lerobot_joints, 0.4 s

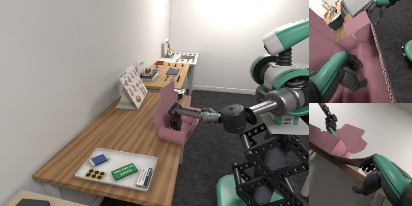R joints -28 21 -4 107 -2 31 17, 405 -196 775, 84 29 -47, 45 14 88, 53, tips 15 13 124, 21 81 126, 5 80 126, -12 82 122, -28 84 109. L joints 77 30 -87 69 109 -57 -59, 541 57 797, -5 0 -100, -7 100 1, 36, tips 15 -21 124, 20 -71 125, 4 -74 124, -12 -75 122, -28 -78 109. Torso joints 240. Base. Camera 447 1092 1437, 21 -89 -40, -97 -24 1
{"right_j1.pos": -28.4, "right_j2.pos": 20.7, "right_j3.pos": -3.7, "right_j4.pos": 106.6, "right_j5.pos": -1.6, "right_j6.pos": 31.2, "right_j7.pos": 16.7, "right_grip.pos": 55, "right_thumb_x.pos": 14.6, "right_thumb_y.pos": 12.9, "right_thumb_z.pos": 124.4, "right_index_x.pos": 20.8, "right_index_y.pos": 80.8, "right_index_z.pos": 125.6, "right_middle_x.pos": 4.5, "right_middle_y.pos": 80.5, "right_middle_z.pos": 125.6, "right_ring_x.pos": -12.4, "right_ring_y.pos": 81.6, "right_ring_z.pos": 121.7, "right_little_x.pos": -27.8, "right_little_y.pos": 84.1, "right_little_z.pos": 109.2, "left_j1.pos": 77.1, "left_j2.pos": 30.4, "left_j3.pos": -86.5, "left_j4.pos": 69.1, "left_j5.pos": 109.4, "left_j6.pos": -56.9, "left_j7.pos": -58.5, "left_grip.pos": 38, "left_thumb_x.pos": 14.6, "left_thumb_y.pos": -21.0, "left_thumb_z.pos": 124.0, "left_index_x.pos": 20.4, "left_index_y.pos": -71.0, "left_index_z.pos": 124.8, "left_middle_x.pos": 3.7, "left_middle_y.pos": -73.8, "left_middle_z.pos": 124.0, "left_ring_x.pos": -12.4, "left_ring_y.pos": -75.3, "left_ring_z.pos": 121.5, "left_little_x.pos": -27.7, "left_little_y.pos": -78.0, "left_little_z.pos": 109.1, "t1.pos": 240.3, "forward.pos": 0.0, "left.pos": 0.0, "turn_left.pos": 0.0}

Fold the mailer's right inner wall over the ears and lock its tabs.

{"right_j1.pos": -29.1, "right_j2.pos": 33.0, "right_j3.pos": -3.6, "right_j4.pos": 120.0, "right_j5.pos": 0.3, "right_j6.pos": 15.0, "right_j7.pos": 24.3, "right_grip.pos": 63, "right_thumb_x.pos": 15.1, "right_thumb_y.pos": 8.7, "right_thumb_z.pos": 124.4, "right_index_x.pos": 20.8, "right_index_y.pos": 84.5, "right_index_z.pos": 125.7, "right_middle_x.pos": 4.0, "right_middle_y.pos": 85.6, "right_middle_z.pos": 124.6, "right_ring_x.pos": -12.4, "right_ring_y.pos": 84.7, "right_ring_z.pos": 121.7, "right_little_x.pos": -27.9, "right_little_y.pos": 87.1, "right_little_z.pos": 109.2, "left_j1.pos": 75.5, "left_j2.pos": 29.7, "left_j3.pos": -86.8, "left_j4.pos": 67.0, "left_j5.pos": 109.8, "left_j6.pos": -56.9, "left_j7.pos": -60.3, "left_grip.pos": 42, "left_thumb_x.pos": 15.5, "left_thumb_y.pos": -20.3, "left_thumb_z.pos": 124.5, "left_index_x.pos": 20.5, "left_index_y.pos": -74.1, "left_index_z.pos": 125.4, "left_middle_x.pos": 3.7, "left_middle_y.pos": -74.3, "left_middle_z.pos": 125.1, "left_ring_x.pos": -12.4, "left_ring_y.pos": -74.9, "left_ring_z.pos": 121.4, "left_little_x.pos": -27.7, "left_little_y.pos": -77.9, "left_little_z.pos": 109.1, "t1.pos": 239.4, "forward.pos": 0.1, "left.pos": 0.0, "turn_left.pos": 0.0}
